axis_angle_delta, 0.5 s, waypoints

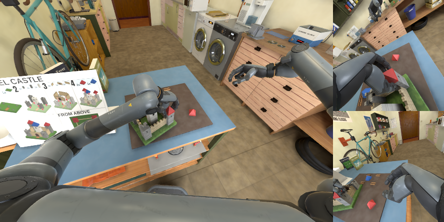R 634 -317 234, -28 74 -61, 93 35 1, 16, tips 17 30 123, 25 63 124, 6 63 125, -13 40 67. L 486 11 144, 2 0 -100, -66 75 -1, 38, tips 16 -21 123, 26 -75 124, 6 -75 124, -13 -42 57. Base. Head 3 52. Camera 124 4 591, 62 4 -78, 6 -100 0

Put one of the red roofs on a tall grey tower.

right position: 0.1 0.0 0.0; gripper: 1.6; thumb: 0.0 0.0 0.0; index: 0.0 0.1 0.0; middle: 0.0 0.0 0.0; ring: 0.0 0.1 0.0
left position: 0.0 0.0 -0.2; rotation: 0.40 0.92 -0.01 0.4; gripper: 4.3; thumb: 0.0 0.3 0.0; index: 0.0 -0.3 0.0; middle: 0.0 -0.3 0.0; ring: 0.0 0.1 0.0
base: 0.0 0.0 0.0
